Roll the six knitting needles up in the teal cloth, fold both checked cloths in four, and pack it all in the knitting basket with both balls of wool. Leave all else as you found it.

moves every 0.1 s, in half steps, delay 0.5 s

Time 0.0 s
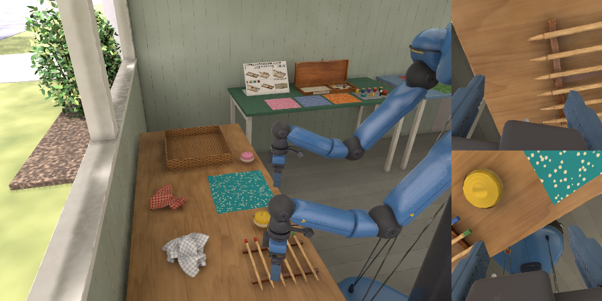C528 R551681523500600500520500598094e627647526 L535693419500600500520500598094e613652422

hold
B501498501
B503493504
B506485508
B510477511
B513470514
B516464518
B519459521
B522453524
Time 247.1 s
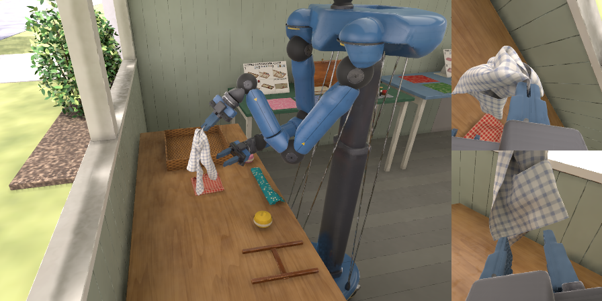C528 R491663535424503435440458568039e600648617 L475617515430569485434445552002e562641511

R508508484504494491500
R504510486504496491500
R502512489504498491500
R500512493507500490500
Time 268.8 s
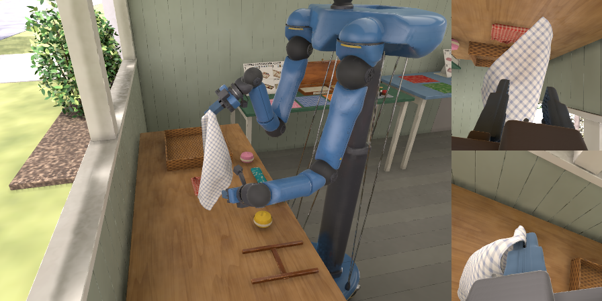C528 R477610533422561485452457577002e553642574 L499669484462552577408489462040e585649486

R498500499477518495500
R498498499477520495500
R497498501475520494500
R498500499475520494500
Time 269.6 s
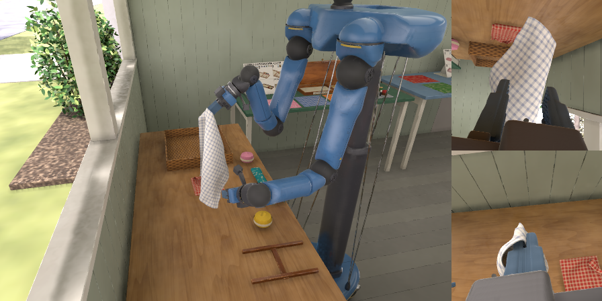C528 R476610533425564484476496597002e550640573 L499669485462552577408489462040e585649486

R498500499474522493500
R497502501474524493500
R497502501475524494500
R498500499475522494500
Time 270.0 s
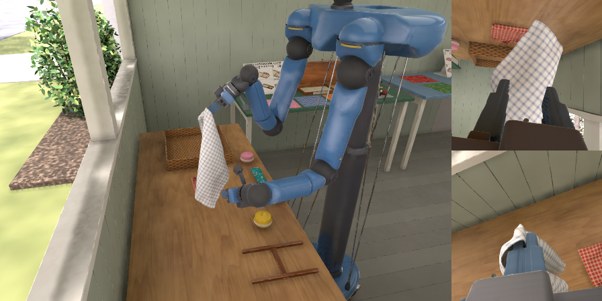C528 R476611533426565485494516599002e550640572 L499669485462552577408489462040e585649486

R500500500475522494500
R499500502475522494500
R497500501477520495500
R498500499479518496500
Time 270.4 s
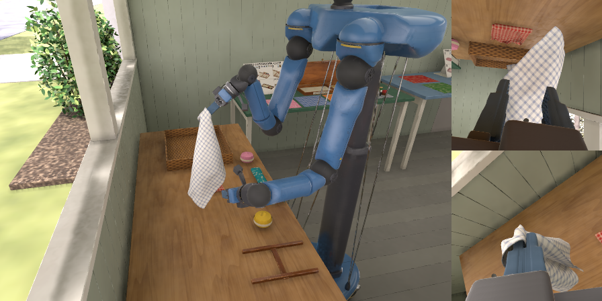C528 R475611533427566485513535593002e549639572 L499669485462552577408489462040e585649486

R500500500479518496500
R500500500482518495500
R500500500483516496500
R498500499483514496500
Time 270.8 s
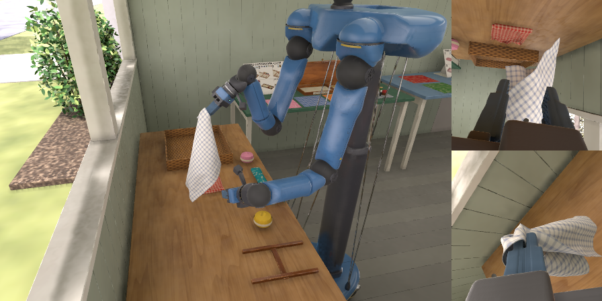C528 R475611532427567485530550581002e548639572 L499669485462552577408489462040e585649486

R498500499486512496500
R500500500488510497500
R500500500489508498500
R500500500494506498500
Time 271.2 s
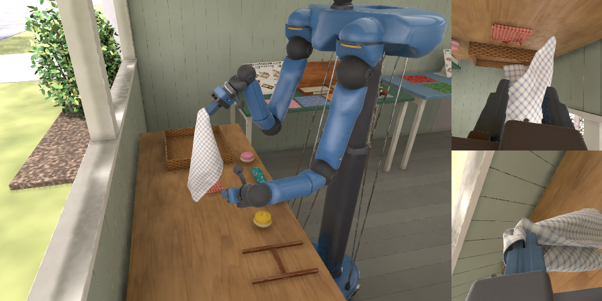C528 R475611532428567485542560568002e548639572 L499669485462552577408489462040e585649486

hold
hold
hold
hold
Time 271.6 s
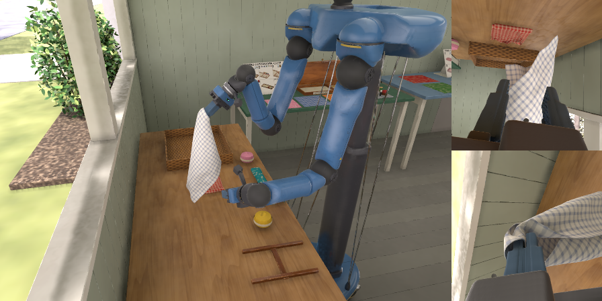C528 R474612532428568484549566557002e548639572 L499669485462552577408489462040e585649486

hold
hold
hold
hold
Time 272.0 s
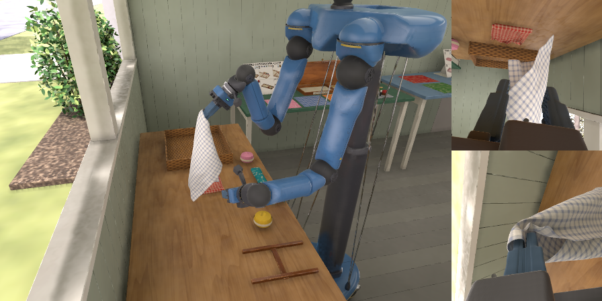C528 R474612532428568485551566555002e548639572 L499669485462552577408489462040e585649486

hold
hold
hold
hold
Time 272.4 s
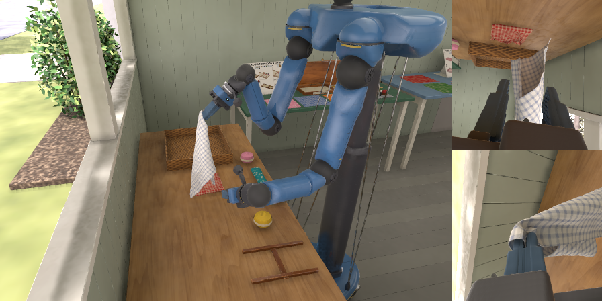C528 R474612532428568485551566555002e548639572 L499669485462552577408489462040e585649486

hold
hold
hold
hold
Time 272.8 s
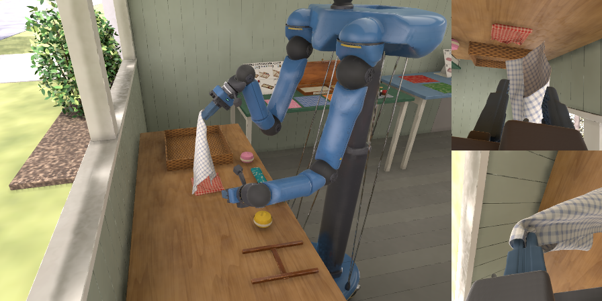C528 R474612532428568485551566555002e548639572 L499669485462552577408489462040e585649486

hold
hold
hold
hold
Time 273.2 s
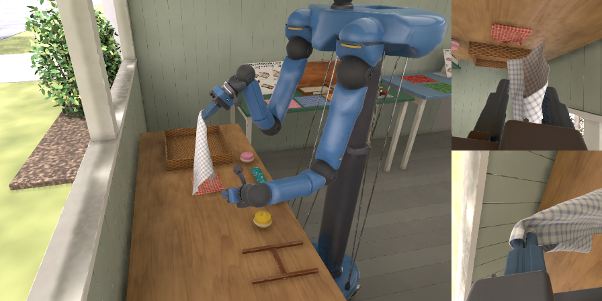C528 R474612532428568485551566555002e548639572 L499669485462552577408489462040e585649486

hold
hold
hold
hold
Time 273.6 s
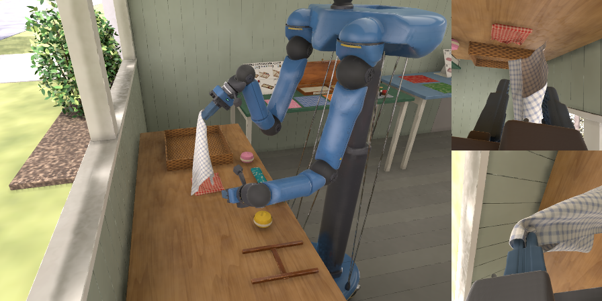C528 R474612532428568485551566555002e548639572 L499669485462552577408489462040e585649486

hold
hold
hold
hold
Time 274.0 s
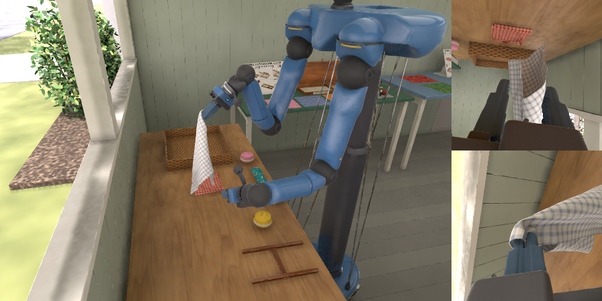C528 R474612532428568485551566555002e548639572 L499669485462552577408489462040e585649486

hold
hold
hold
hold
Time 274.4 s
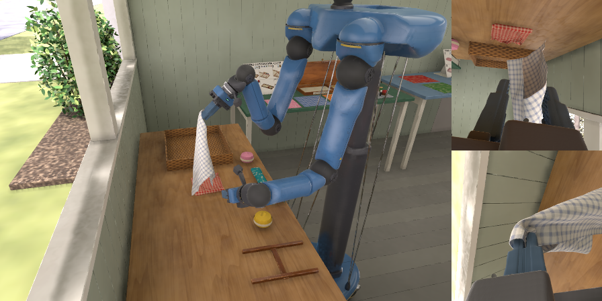C528 R474612532428568485551566555002e548639572 L499669485462552577408489462040e585649486

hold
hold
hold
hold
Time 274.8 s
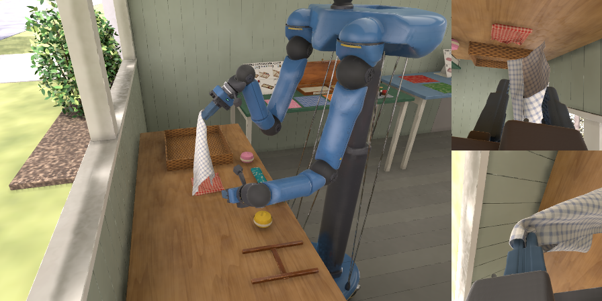C528 R474612532428568485551566555002e548639572 L499669485462552577408489462040e585649486

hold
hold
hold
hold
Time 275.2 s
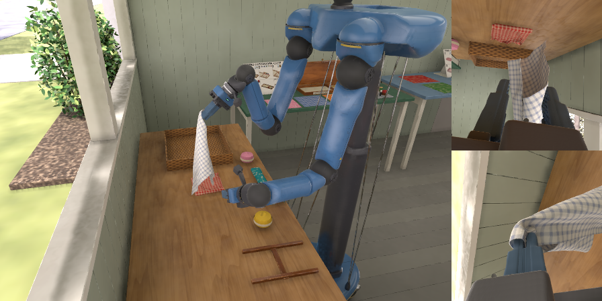C528 R474612532428568485551566555002e548639572 L499669485462552577408489462040e585649486

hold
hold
L501498510503496502500
L503496521505490503500
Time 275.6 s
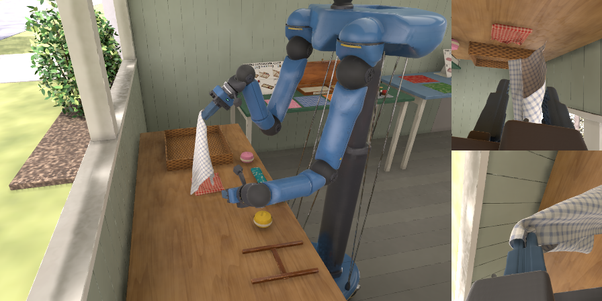C528 R474612532428568485551566555002e548639572 L499669485462552577408489462040e585649486

L507492530509484504500
L508488536511480505500
L509488541513476506500
L508488546516474505500
L509486549517472506500
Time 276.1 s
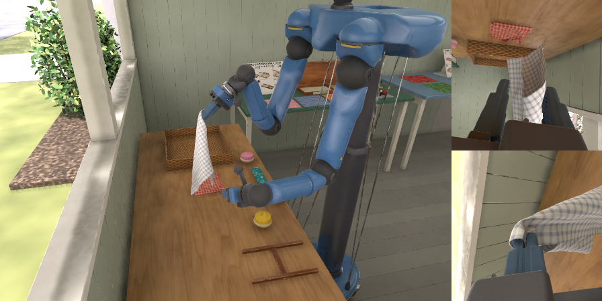C528 R474612532428568485551566555002e548639572 L499669486460550576409489459040e586649487

L510486547517470506500
L510486547517472506500
L510486544515474507500
L510488540513476506500
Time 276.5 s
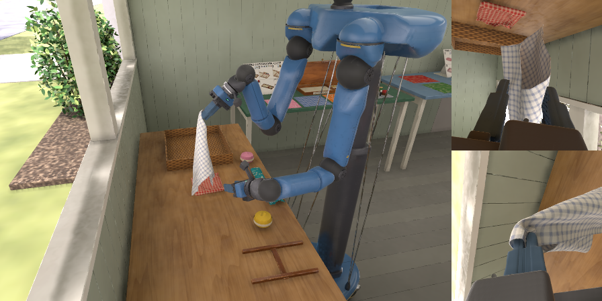C528 R474612532428568485551566555002e548639572 L500667494446542573418490444040e597651494

L509490534513480506500
L507492526511484505500
L505496518508488503500
hold
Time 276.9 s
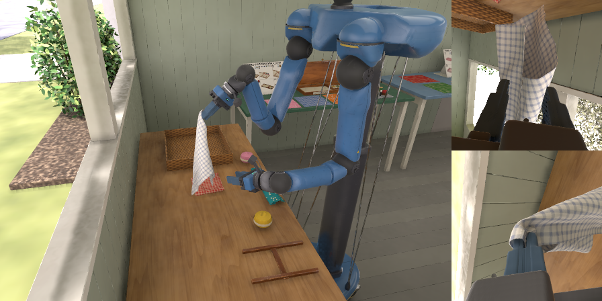C528 R474612532428568485551566555002e548639572 L502664505429530564432495427040e613650504

L501498503
hold
L500500500
hold
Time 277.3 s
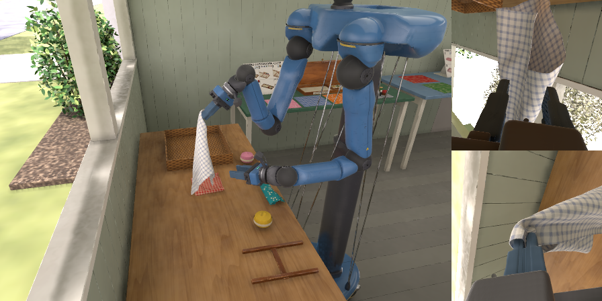C528 R474612532428568485551566555002e548639572 L504662512420523555444500417040e625648507

hold
L496510500500506500500
L491522499502516501500
L488532497502524501500
L486538496502528501500
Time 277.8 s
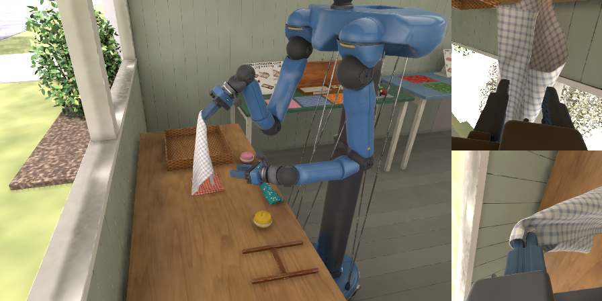C528 R474612532428568485551566555002e548639572 L504662513419522554445500417040e627647507

L482542495502532501500
L481542497502532501500
L481540497502530501500
L481536497502528501500
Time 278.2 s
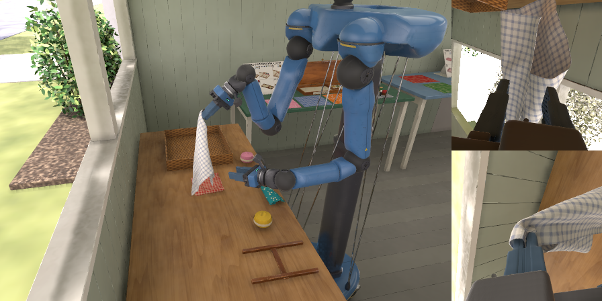C528 R474612532428568485551566555002e548639572 L503665512423521561438500422040e624648506

L474530500502524501500
L467526507499520502500
L463524517499520502500
L462522523500518500500
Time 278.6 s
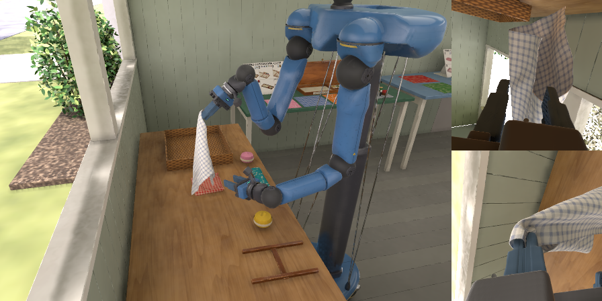C528 R474612532428568485551566555002e548639572 L499674512440519577421501438040e608651501

L465518525500512500500
L474514526500508500500
L481510526
L485506526
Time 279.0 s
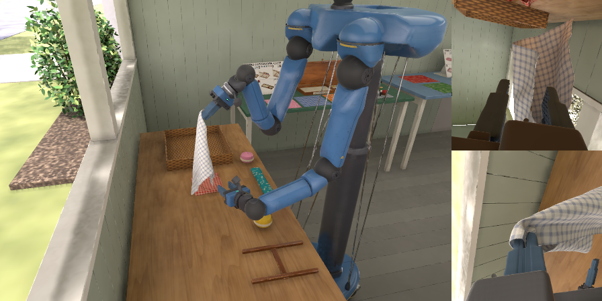C528 R474612532428568485551566555002e548639572 L492681512454517587411500454040e592650493

L488506530
L488506530
L489504528
L489504528
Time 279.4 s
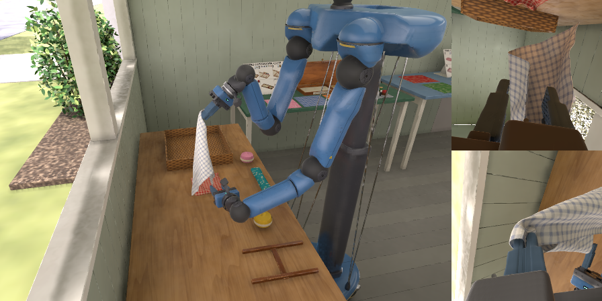C528 R474612532428568485551566555002e548639572 L485685518462516591408500462040e579648490

L490504527
L492502523
L495502518
L497502512
